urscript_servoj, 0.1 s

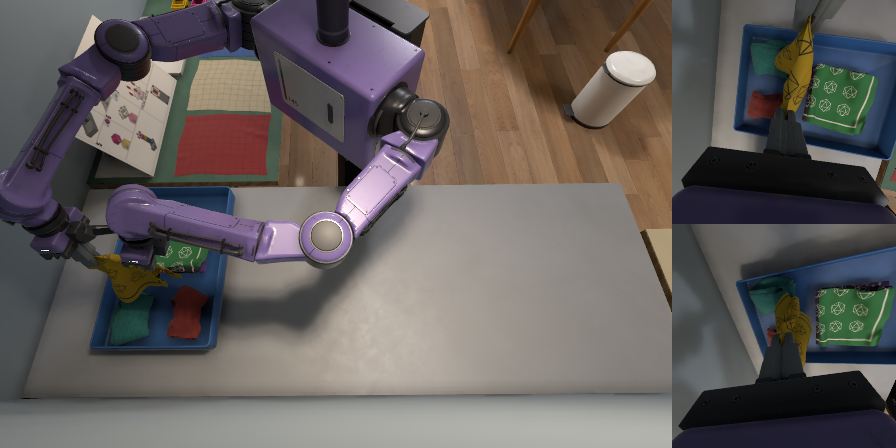R joints 106 15 58 46 -28 -84 -85, 691 -140 1027, 13 19 -97, -73 -65 -23, 5. L joints 84 8 101 69 39 98 -20, 615 -46 1016, 31 -14 -94, -74 -66 -15, 3. Torso joints 778. Base. Camera 519 434 1757, -30 -29 -91, -67 75 -1
servoj([1.8565, 0.2584, 1.0110, 0.8023, -0.4807, -1.4653, -1.4872]) # right
rq_move(242) # right
servoj([1.4709, 0.1340, 1.7711, 1.2078, 0.6790, 1.7142, -0.3406]) # left
rq_move(248) # left
set_torso([0.778])
set_base([0.000, 0.000, 0.0000])

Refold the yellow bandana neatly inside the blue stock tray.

servoj([1.9397, 0.2452, 0.9454, 0.8999, -0.5432, -1.4563, -1.3811]) # right
rq_move(255) # right
servoj([1.3830, 0.2134, 1.8685, 1.2921, 0.7394, 1.6136, -0.3410]) # left
rq_move(242) # left
set_base([0.000, 0.000, 0.0002])
